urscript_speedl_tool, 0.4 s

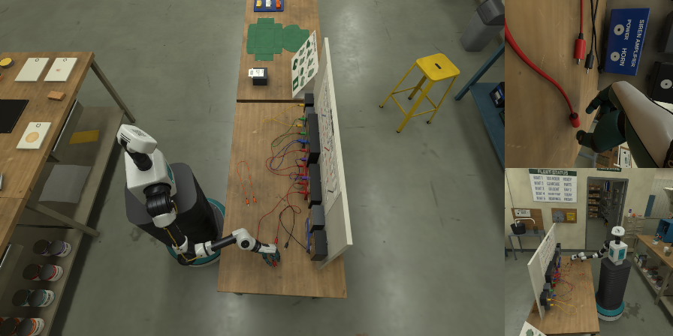R 43 1529 233, 32 64 -70, 91 0 42, 19, tips 15 23 125, 15 70 125, 6 44 74, -10 40 66, -21 39 60. Base. Camera 1562, -4 88 47, 100 5 0

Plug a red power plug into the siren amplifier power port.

speedl(in_tool([0.031, 0.000, 0.027, 0.00, -0.01, 0.00]), a=5)
rq_move(205)
set_thumb([0.000, 0.000, 0.000])
set_index([0.000, 0.000, 0.000])
set_middle([0.000, 0.000, 0.000])
set_ring([0.000, 0.000, 0.000])
set_little([0.000, 0.000, 0.000])
set_base([0.000, 0.000, 0.000])
